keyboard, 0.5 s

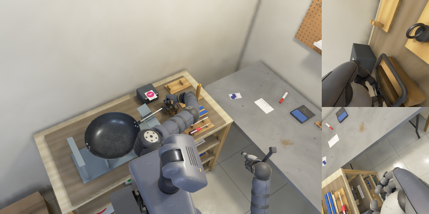R 439 1177 638, -43 46 78, 72 69 -1, 5, tips 18 32 106, 18 62 108, 6 43 74, -10 40 66, -21 39 60. L 68 1421 1127, -51 82 -25, 45 0 -89, 3, tips 15 -34 124, 16 -60 125, 6 -44 68, -10 -40 61, -21 -39 55. Base. Camera 1478, 1 78 62, 100 -2 0

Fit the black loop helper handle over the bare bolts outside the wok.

L> r15 x3 middle 0 0 -4 ring 0 -1 -3 little -1 -2 -2
